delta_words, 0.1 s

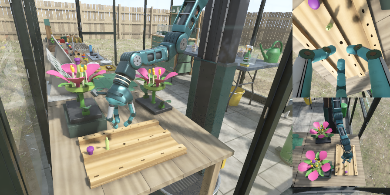R -88 380 594, 0 100 0, 54 1 84, 28, tips 0 -22 152, 19 11 152, -20 11 152. Base. Camera 509, 2 41 91, 100 -4 0

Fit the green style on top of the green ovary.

R left 4 down 3 near 3 tipaway 0t500501500i500500500m500500500 B540500501
